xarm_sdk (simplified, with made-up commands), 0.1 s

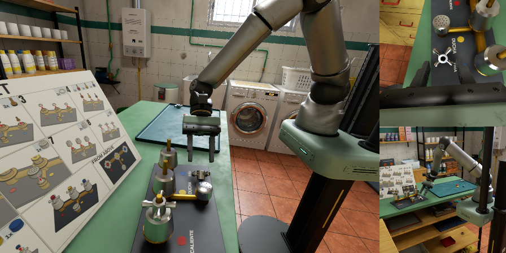R 515 221 931, -3 67 -74, 100 4 0, 50. Base. Camera 578 654 1210, -5 -92 -39, -100 2 8
arm.set_servo_cartesian([514.8, 220.8, 931.0, -179.9, -42.1, 92.1])
arm.set_gripper_position(387)
base.move(0.0, 0.0, 0.0)

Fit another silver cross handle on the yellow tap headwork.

arm.set_servo_cartesian([514.7, 224.9, 927.0, -180.0, -42.6, 92.2])
base.move(-0.2, 0.0, 0.0)
